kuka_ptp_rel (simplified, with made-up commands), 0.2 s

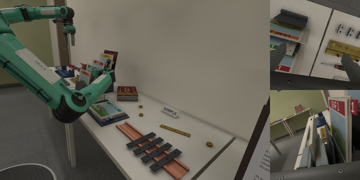R joints 33 30 -41 90 -54 49 -68, 612 -31 194, 11 99 -1, 97 -11 -21, 5. L joints 111 45 -99 108 106 -91 62, 543 198 363, 0 0 -100, 0 100 0, 110. Torso joints 692. Base. Camera 97 -930 395, 69 66 -31, 71 -71 6

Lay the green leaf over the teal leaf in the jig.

R: PTP_REL {A1 -2.01, A2 4.25, A3 3.23, A4 1.11, A5 3.01, A6 3.45, A7 -1.24}
R: GRIP(0.2)
